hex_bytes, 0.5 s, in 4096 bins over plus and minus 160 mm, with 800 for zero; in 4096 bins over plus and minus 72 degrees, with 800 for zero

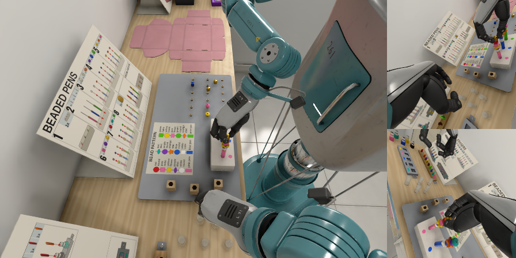R 86 486 298, 1 100 -1, -88 0 -47, 7, tips 14 36 124, 24 57 125, 6 58 125. L 48 448 85, 0 100 0, 85 0 -53, 13, tips 17 -27 106, 17 -66 107, 6 -44 74. Base. Camera 660, -1 84 55, 100 1 0

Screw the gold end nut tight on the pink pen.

7FA7FF7FB804806B38E967E877482780A85881A80384C81B800800800800800800DD2800800800800800800800800800800800800
